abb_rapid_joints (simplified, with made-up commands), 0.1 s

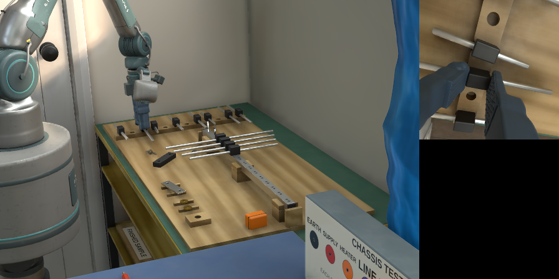R joints -41 36 118 -9 28 -138, 395 288 49, 2 -8 -100, 12 -99 8, 26. Torso joints 147. Base. Camera 177 -1748 707, 19 92 -33, 97 -22 -5
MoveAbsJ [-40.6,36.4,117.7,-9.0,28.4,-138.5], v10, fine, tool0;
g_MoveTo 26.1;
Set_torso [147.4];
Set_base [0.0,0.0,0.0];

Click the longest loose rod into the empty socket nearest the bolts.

MoveAbsJ [-40.6,35.3,117.9,-8.7,29.4,-138.8], v50, fine, tool0;
g_MoveTo 16.6;
Set_base [0.1,0.1,0.0];
